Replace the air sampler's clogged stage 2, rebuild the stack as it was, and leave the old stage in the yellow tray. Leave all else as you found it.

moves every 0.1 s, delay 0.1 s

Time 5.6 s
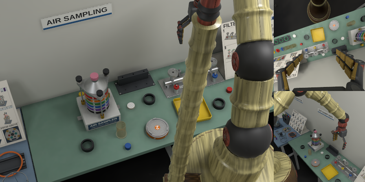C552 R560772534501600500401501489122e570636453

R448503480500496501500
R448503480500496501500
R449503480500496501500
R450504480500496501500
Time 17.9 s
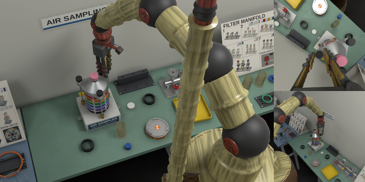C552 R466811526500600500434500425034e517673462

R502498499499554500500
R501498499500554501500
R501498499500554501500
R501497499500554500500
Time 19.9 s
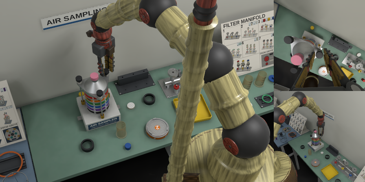C552 R466811527500600500564500577034e517674462

hold
R501498499
hold
hold
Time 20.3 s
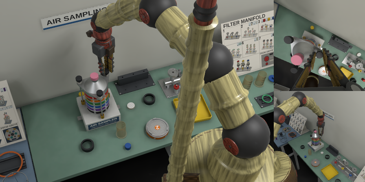C552 R466811527500600500564500577027e517674462

Re496502505
R501498499500496500500
R501498499500477500500
R501498499501456500500
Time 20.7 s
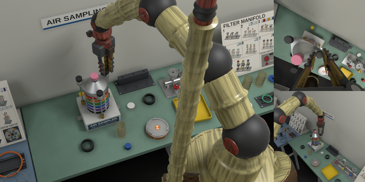C552 R466811527500600500563500578026e517674462

R501498499501444500500
R501498499500442500500
R501498499500442500500
R501498499501442500500
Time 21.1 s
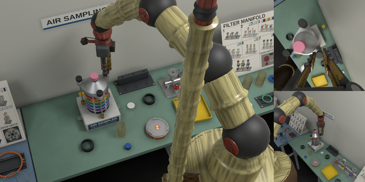C552 R466811527500600500496500600026e517674462

R501498499501442500500
R501498499501442500500
R501498500501442500500
R501498500501442500500
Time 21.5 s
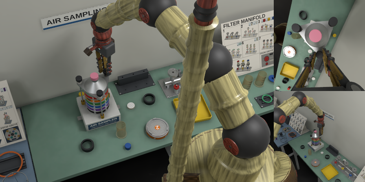C552 R466811526500600500424500564026e517674462

R501498500501442500500
R501498500501442500500
R501498500500442500500
R500498500500442500500
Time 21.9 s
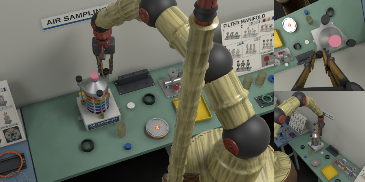C552 R467811526500600500401500487026e517674462

R500498499501442500500
R500498499501442501500
R500498499501442501500
R500498499501442500500
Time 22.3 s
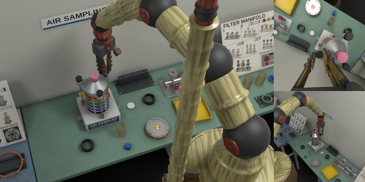C552 R467811527500600500452500412026e517674462

R500498499501442500500
R500497499501442500500
R500497499501442500500
R500497499501442500500
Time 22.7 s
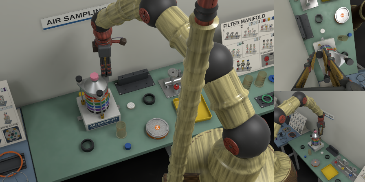C552 R467811527500600500523500403026e517674462

R500497498501442500500
R500497498501442500500
R501497498500442500500
R501497498500442500500
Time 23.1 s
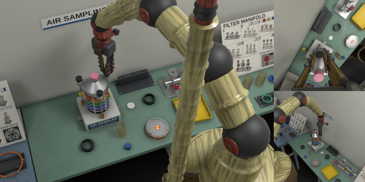C552 R466811527501600500592499461026e517674462

R501497498500442500500
R501497498500446500500
R501497498500465500500
hold
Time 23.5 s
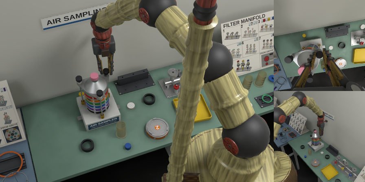C552 R466811527500600500593500537026e517674462

hold
hold
R501497498500500500510
R501497498500500501508
hold
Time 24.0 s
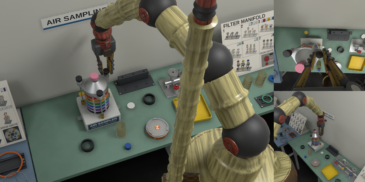C552 R466811527500600500591500542026e517674462

R501497499500500500500
hold
hold
R502499499
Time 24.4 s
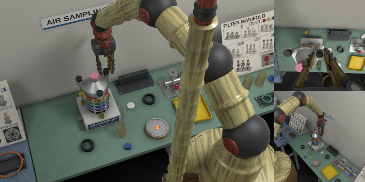C552 R466811527500600500591500542034e517674462

hold
hold
hold
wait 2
R501498499500523500500
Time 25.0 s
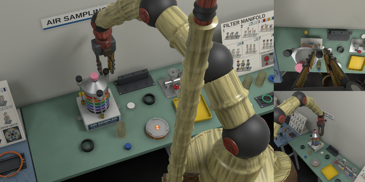C552 R466811527500600500591500542034e517674462

R501498499500546500500
R501498499500557500500
R501498498500558501500
R501498498500558501500
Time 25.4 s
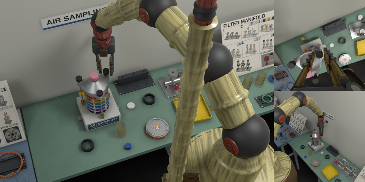C552 R466811527500600500600500491034e517674462

R502498499500558500500
R502498499500558500500
R501498499500558500500
R501498499500558500500
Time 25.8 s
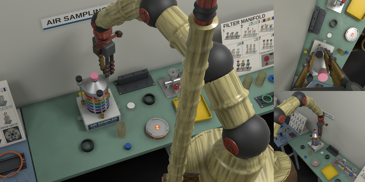C552 R467811527500600500560500420034e517674462

R501498499500558500500
R501498499500557501500
R501498498500557501500
R502498498500558500500
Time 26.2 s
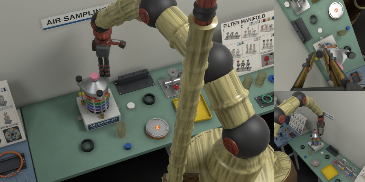C552 R466811527500600500481500402034e517674462

R501498498499558500500
R501498499499558501500
R501498499500558501500
R502498499500558500500
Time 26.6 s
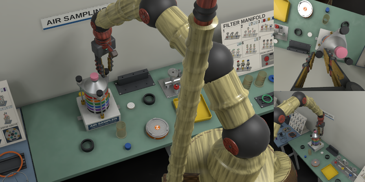C552 R466811527500600500415500448034e517674462

R501497499500558500500
R501498499500558500500
R501498498500557500500
R502498498500557501500
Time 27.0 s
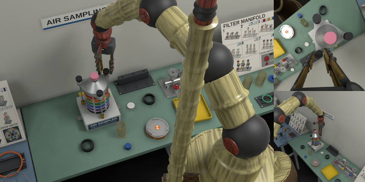C552 R466811527500600500404500528034e517674462

R501498499500558501500
R502498499500558501500
R501498499500558500500
R501498498500558500500
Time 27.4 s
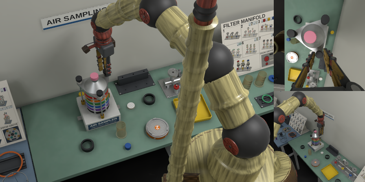C552 R466811527500600500456500590034e517674462

R501498498500558501500
R501498498500557501500
R501497499500554500500
R501497499500535500500
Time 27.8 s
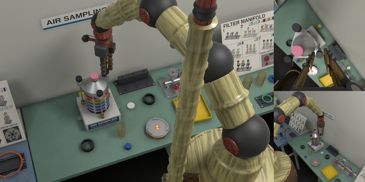C552 R466811526500600500537500593034e518674461

R501498499
hold
R501498499500500500484
Re496502506
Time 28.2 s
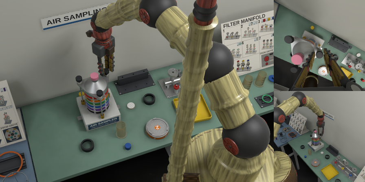C552 R466811527500600500563500577034e517674461

hold
hold
hold
hold
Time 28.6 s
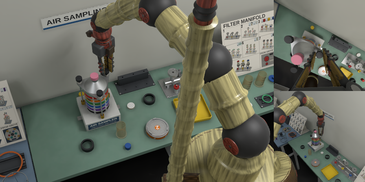C552 R466811527500600500564500577027e517673462

hold
hold
R501497499500496500500
R501497499500477500490
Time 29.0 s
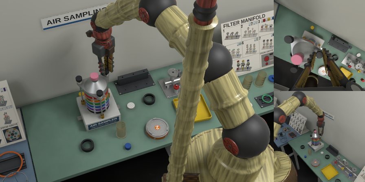C552 R466811527500600500563500577026e517673462

R501497499500456500500
R501497499500445500500
R502497499501442500500
R501497499501442500500
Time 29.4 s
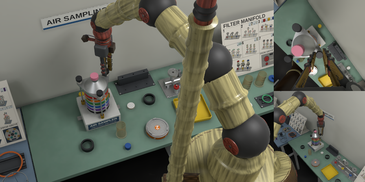C552 R466811527500600500517500599026e517674462

R501497499500442500500
R501497499501442500500
R501497499501442500500
R501497500501442500500
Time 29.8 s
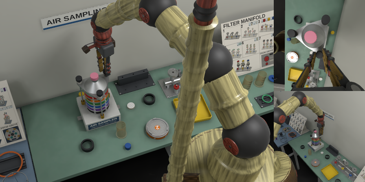C552 R466811526500600500438500578026e517673462

R501497500501442500500
R501497500501442500500
R501497500501442500500
R501497500501442500500
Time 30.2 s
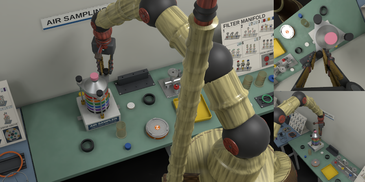C552 R467811526500600500400500507026e517674462

R500497500501442500500
R500497499501442500500
R500497499501442500500
R500497499501442500500
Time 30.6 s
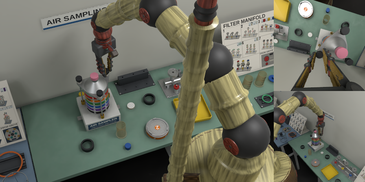C552 R467811526500600500428500431026e517674462

R500497499501442500500
R500497499501442500500
R500497499501442500500
R500497499501442500500
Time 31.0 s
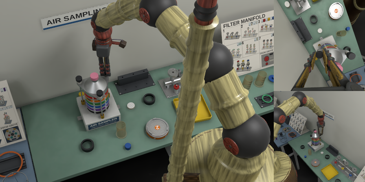C552 R467811527500600500503500400026e517674462

R500497499501442501500
R500497498501442501500
R500497498501442500500
R500497498501442500500
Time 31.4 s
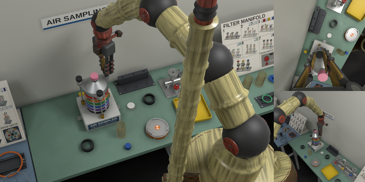C552 R467811527500600500576500435026e517674462

R501497498501442501500
R501497498500442501500
R501497498500446500510
R501497498500465500508
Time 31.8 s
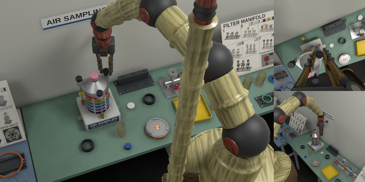C552 R466811527500600500599500513026e517674462

R501497498500486501500
hold
hold
hold
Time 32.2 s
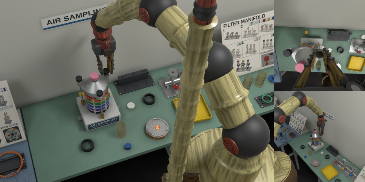C552 R466811527500600500590500543028e517673462

hold
hold
hold
R502498499500522500500
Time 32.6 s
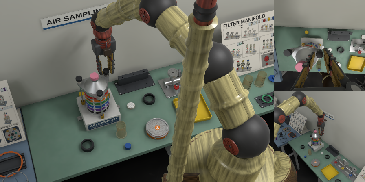C552 R466811527500600500591500543034e517674462

R502498499500543500500
R501498499500553500500
R501498499500554500500
R501498498500554500500
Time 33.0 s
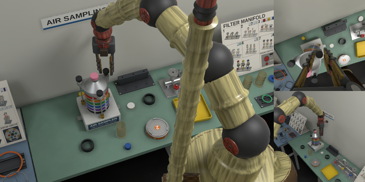C552 R466811527500600500600500495034e517674462

R501498498500554500500
R501498499500554500500
R501498499500554500500
R502498499500554501500
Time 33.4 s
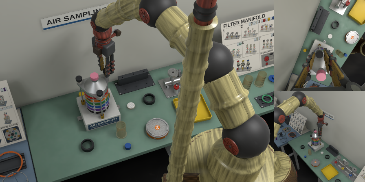C552 R466811527500600500568500426034e517674462

R502498498500554501500
R502498498500554500500
R501498499500554500500
R500498499500554500500
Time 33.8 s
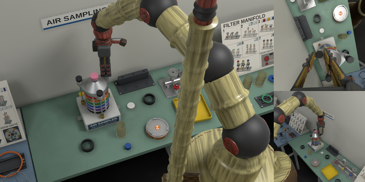C552 R467811526500600500496500400034e518673462

R501498499500554500500
R501498499500554501500
R502498499500554501500
R502497498500554501500
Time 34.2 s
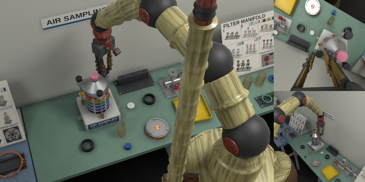C552 R466811527500600501427500432034e517674461

R501497498499554500500
R501498499499554500500
R501498499500554500500
R502498498500554500500
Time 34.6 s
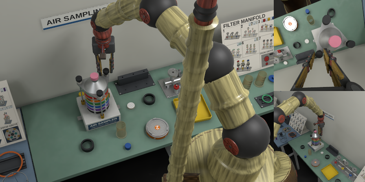C552 R466810527500600500400500502034e517674462

R501498498500554501500
R501498499500554501500
R501498499500554500500
R501498499500554500500
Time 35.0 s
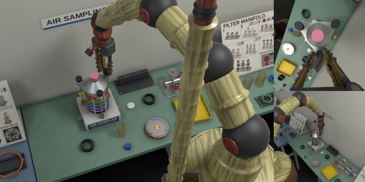C552 R466811527500600500438500578034e518674462

R501498498500554500500
R502498498500554501500
R502498499500554501500
R502498499500554500500
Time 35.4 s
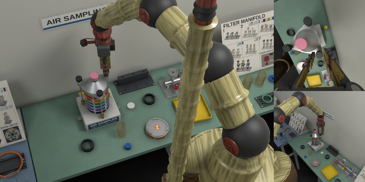C552 R466811527500600500501500600034e518674461

R501497499500551500500
R500498499500532500500
R501498499500512500500
R501498499500502500500
